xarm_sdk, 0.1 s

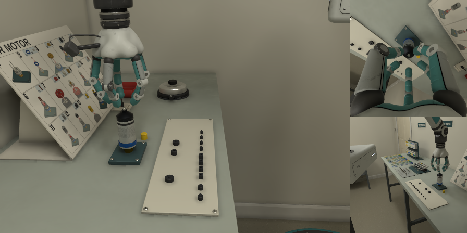R 547 379 998, 0 0 -100, 17 -98 0, 44, tips 0 -30 146, 29 -10 147, 18 24 147, -17 25 147, -29 -9 147. Camera 161 889 1212, 42 -82 -39, -90 -44 -3
arm.set_servo_cartesian([547.2, 379.0, 997.8, -179.9, 0.0, 10.0])
arm.set_gripper_position(238)
arm.move_thumb(0.0, -29.9, 146.0)
arm.move_index(28.5, -10.2, 146.7)
arm.move_middle(18.3, 24.3, 146.7)
arm.move_ring(-17.2, 24.8, 147.0)
arm.move_little(-28.7, -9.1, 146.6)

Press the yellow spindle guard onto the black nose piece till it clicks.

arm.set_servo_cartesian([547.0, 379.9, 997.6, -179.9, 0.1, 10.0])
arm.move_thumb(0.0, -30.0, 146.0)
arm.move_index(28.6, -10.0, 146.1)
arm.move_middle(18.6, 24.0, 146.2)
arm.move_ring(-18.1, 24.8, 147.0)
arm.move_little(-28.5, -9.3, 146.7)
